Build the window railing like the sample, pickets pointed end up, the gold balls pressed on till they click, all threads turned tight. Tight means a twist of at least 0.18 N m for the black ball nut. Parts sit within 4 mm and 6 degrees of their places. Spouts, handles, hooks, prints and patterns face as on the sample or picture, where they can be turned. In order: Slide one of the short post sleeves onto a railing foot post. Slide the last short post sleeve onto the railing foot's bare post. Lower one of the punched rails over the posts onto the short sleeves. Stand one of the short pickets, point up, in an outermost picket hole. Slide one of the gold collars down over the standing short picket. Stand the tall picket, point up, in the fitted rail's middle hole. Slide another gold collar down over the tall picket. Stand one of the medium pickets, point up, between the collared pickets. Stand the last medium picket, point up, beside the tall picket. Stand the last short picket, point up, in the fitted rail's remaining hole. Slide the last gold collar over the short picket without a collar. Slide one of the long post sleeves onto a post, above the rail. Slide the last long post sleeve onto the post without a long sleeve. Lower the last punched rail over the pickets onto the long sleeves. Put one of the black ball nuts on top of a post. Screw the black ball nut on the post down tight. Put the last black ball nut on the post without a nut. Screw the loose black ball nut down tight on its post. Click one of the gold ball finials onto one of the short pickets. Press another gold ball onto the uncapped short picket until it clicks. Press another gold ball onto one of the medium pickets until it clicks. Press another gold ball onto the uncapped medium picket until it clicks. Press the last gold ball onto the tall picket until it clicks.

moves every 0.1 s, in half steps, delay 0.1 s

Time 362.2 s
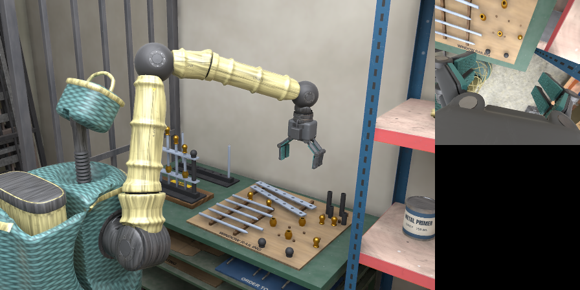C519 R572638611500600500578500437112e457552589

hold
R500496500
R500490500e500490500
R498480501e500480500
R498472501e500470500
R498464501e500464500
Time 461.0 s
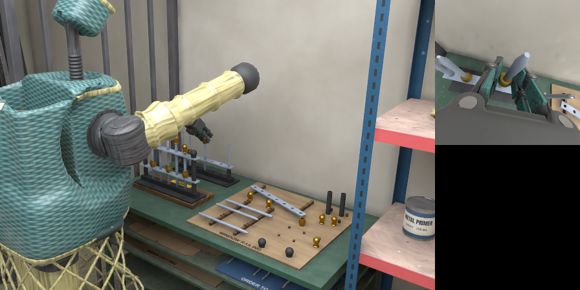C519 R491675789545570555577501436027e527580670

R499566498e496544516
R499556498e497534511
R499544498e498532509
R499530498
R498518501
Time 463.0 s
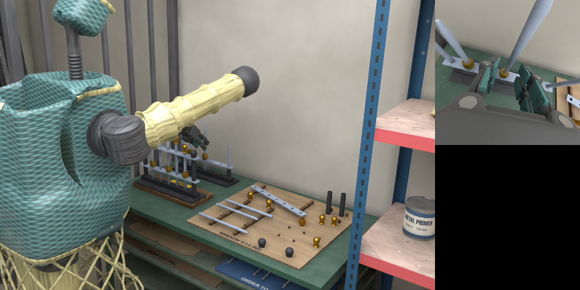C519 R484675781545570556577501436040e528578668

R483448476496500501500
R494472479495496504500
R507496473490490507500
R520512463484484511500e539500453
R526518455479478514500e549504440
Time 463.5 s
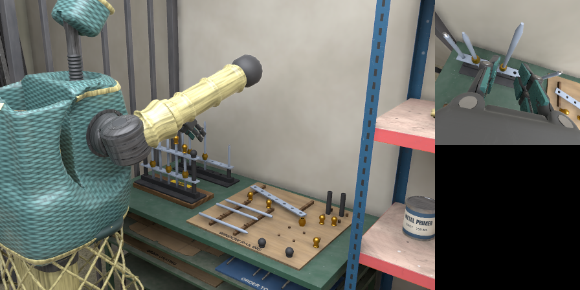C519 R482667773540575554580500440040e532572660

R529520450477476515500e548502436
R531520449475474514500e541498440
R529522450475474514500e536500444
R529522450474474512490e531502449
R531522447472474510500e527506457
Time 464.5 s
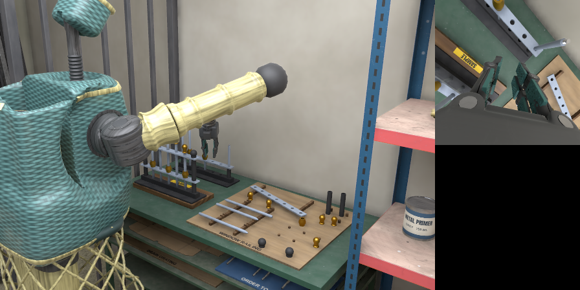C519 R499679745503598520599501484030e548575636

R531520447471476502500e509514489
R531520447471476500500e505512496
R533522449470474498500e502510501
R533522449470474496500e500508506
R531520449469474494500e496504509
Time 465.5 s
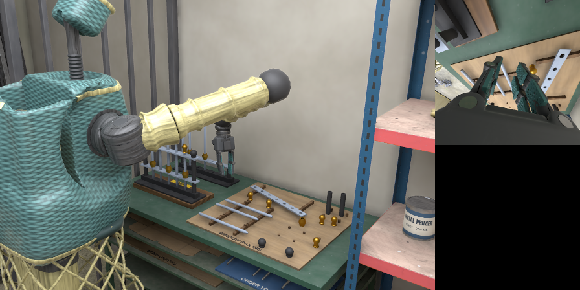C519 R515690718508596472596500530030e549579636

R533518449473474485500e488496522
R533518449475474484500e488496522
R534518451475474484500e488496522
R534520451476474482500e484492525
R534520451476474482500e484494525
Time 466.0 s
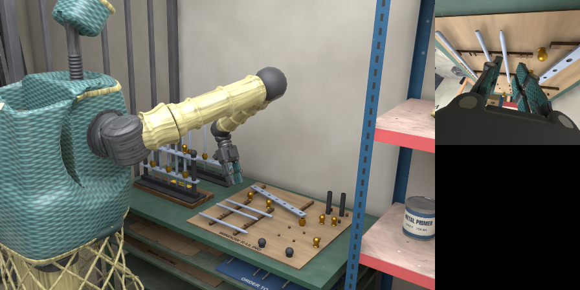C519 R524695703528584454585500552030e547578640

R534518451478474481500e486496523
R532518451479474479500e488498522
R529516456482476480500e488500522
R523512464485482484500
R516508475490486488500
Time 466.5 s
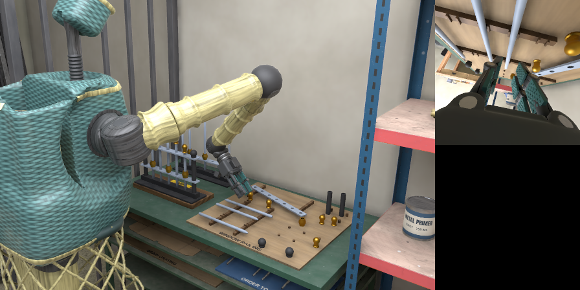C519 R532701690552567448571500571030e544577646

R510506485493490492500
R506504492
R501502498499498498500
hold
hold
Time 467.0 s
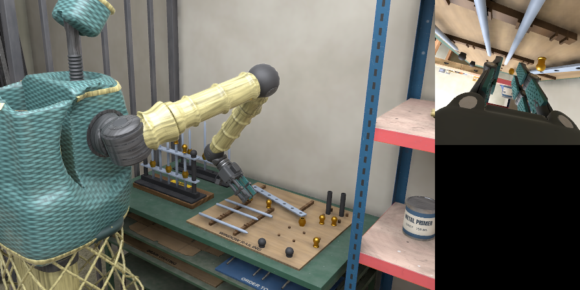C519 R535703686560561449565499576030e542577649

R500498500
hold
R500502500
R499512498
R499524498e500520508
R500538500e501534512
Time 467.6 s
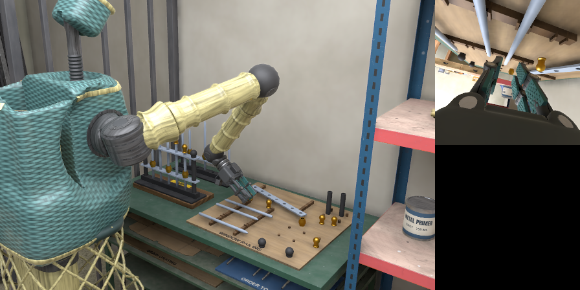C519 R535704686561561449565499576030e542579650

R501544502e500536515
R500538500e499530513
R498524501e498518509
R498510501e499512504
hold
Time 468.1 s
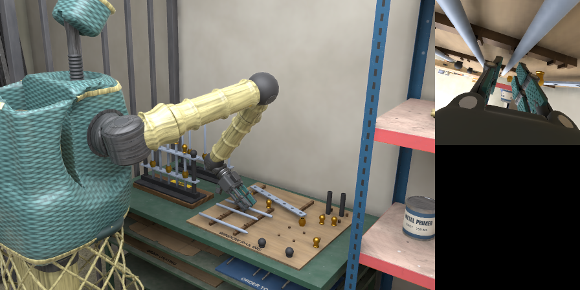C519 R535714686561561449565499576030e542586652

hold
R500500500500500500470
hold
hold
hold
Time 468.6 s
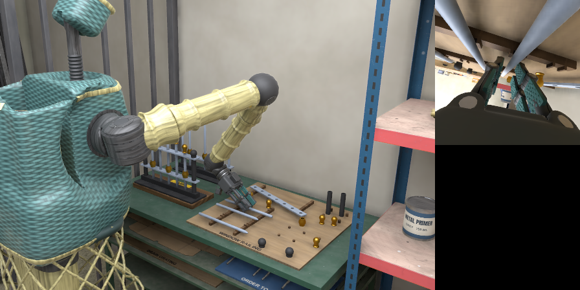C519 R535714686561561449565499576011e542586652

hold
hold
R500486500
R498474501
R496466501e501478489
R491464505501504502500e502478487
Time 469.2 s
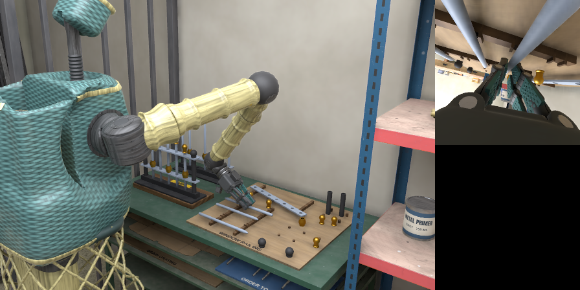C519 R535710686561561449565499576011e542582651

R477462521506510505500e500478492
R459460537509516510500e500484494
R444454550512522513500e500484494
R435448556517526516500e498482494
R432446561519528515500e498482494
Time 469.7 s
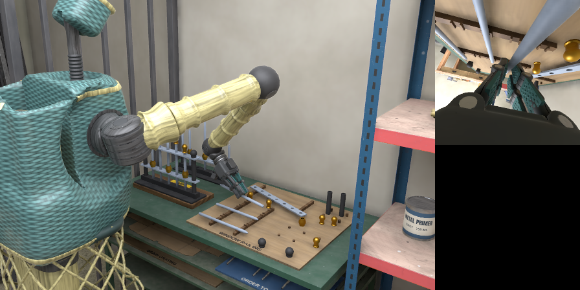C519 R527700693550568447573499568011e542578649

R433448563519530515500e497484497
R433450563521530515500e499490496
R433452563523528514500e499490496
R435452563523528514500e498490499
R437454562524528512500e498490499
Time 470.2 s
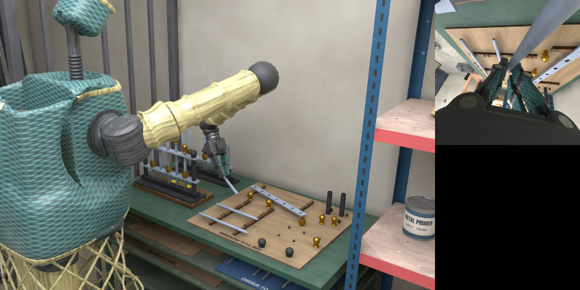C519 R509686710526583451589499546011e541574648

R439456563524528510500e494486502
R439458563526526509500e494488502
R441458563528526509500e494488502
R444460564527526507500e494486502
R446464564527526507500e492488507
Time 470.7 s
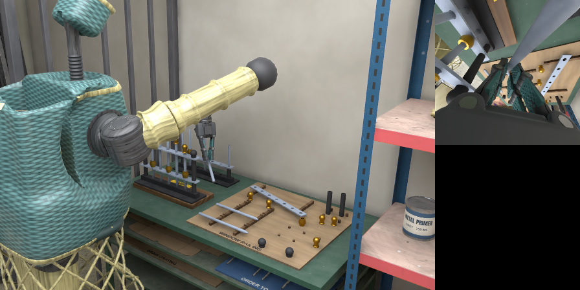C519 R491673729506595470598500520011e539570650

R447468563528526504500e492488507
R451470562530526502500e490486507
R453474561530526502500e486484510
R460482562529526500500e485484513
R464486562531524499500e483482513
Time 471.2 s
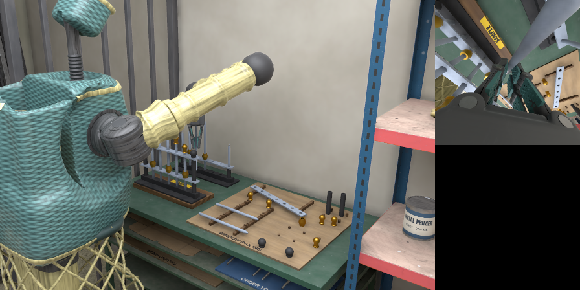C519 R480666745500600493600500498011e536567652

R468490561530524497500e480482516
R472494560528526496500e474482524
R479494562527528494500e470480527
R483496563527528492500e467478528
R491498563527528492500
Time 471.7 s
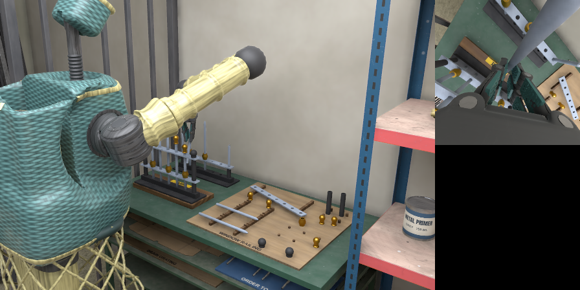C519 R472663762504598518596500474011e530562658

R497500563526526490500
R504502565526526488500e459486537
R508506564526526488500e457494539
R515512565525526486500e456498542
R520514561525524485500e456502542
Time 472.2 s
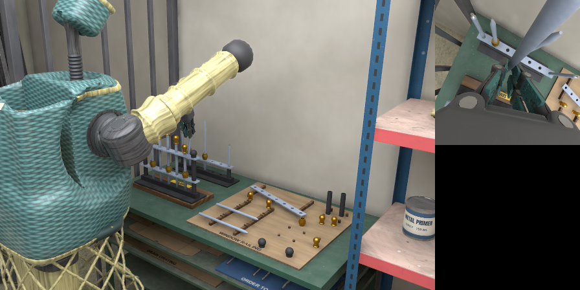C519 R472664779520591537587501451011e519559668

R519512551521520486500e463508538
R517510539516516489500e471508529
R514508527512510492500
R509506516507506494500
R506502507
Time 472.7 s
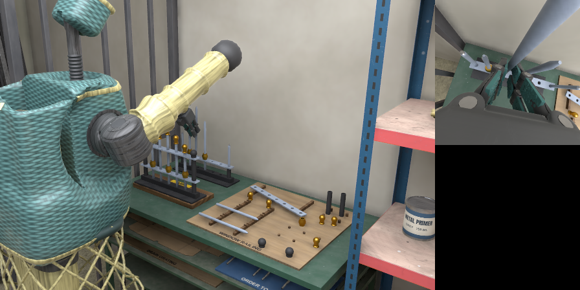C519 R477667791536581546577502437011e510560677

hold
R500498500502500499500
hold
hold
R498506499
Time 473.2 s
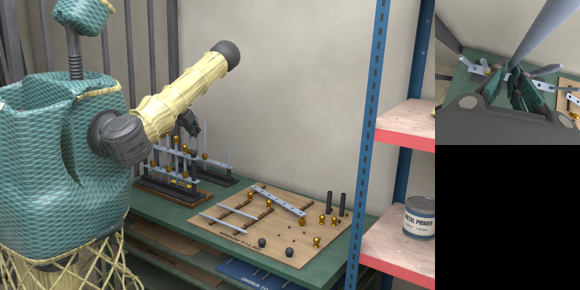C519 R477668792538580547576501436011e509561678

R498516499501500498500
R500522500
R500524500
R499528498e504522507
R499534498
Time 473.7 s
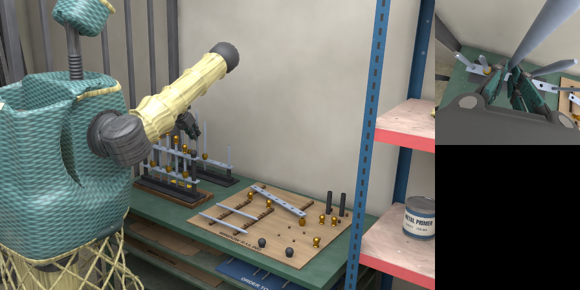C519 R477673793539579547576501436011e509564680

R500548500
R498560501
R498560499
R499548498e501534512
R499530498
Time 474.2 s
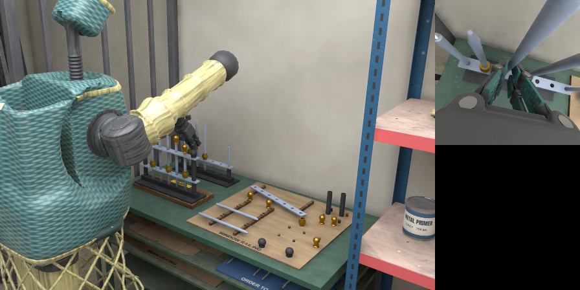C519 R477686793539579547576501436011e508571684

R500516500
R500508500
hold
hold
R499500498500500500513
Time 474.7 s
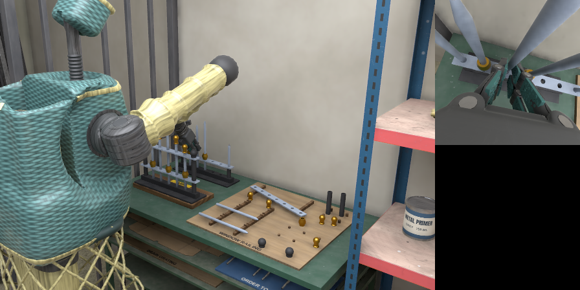C519 R477691793539579547576501436011e509575685

hold
hold
hold
R500498500
R497490497
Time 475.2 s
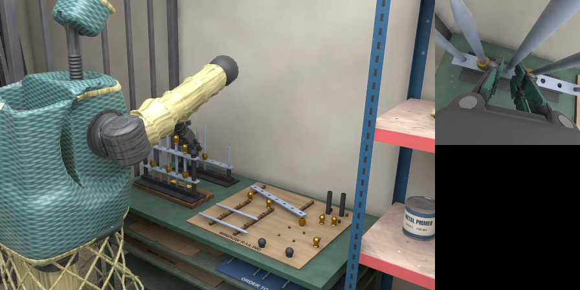C519 R477691792539579547576501436024e509575685

R491478490
R484458482
R481444476e507460479
R481444478
R486456479
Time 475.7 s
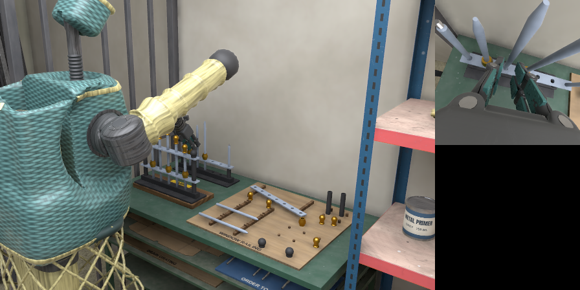C519 R474681788539579548577501436024e509566681

R496474480497504503500
R503490476493506506500
R516500462488512510500
R526506447484518515500e535500471
R532508439483522520500e546506464
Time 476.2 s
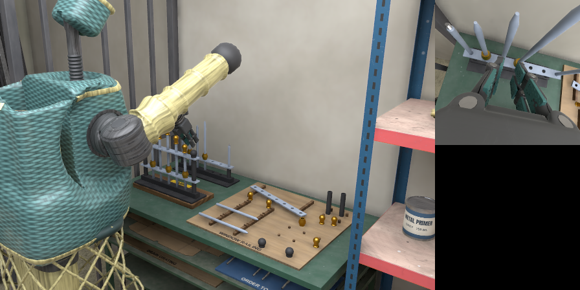C519 R474677782538582542573501432024e511562677

R533508434481524520506e552510458
R534508432479524523500
R534508430480524525500
R534508430482524524500e555514447
R533508428484526523500e559522443
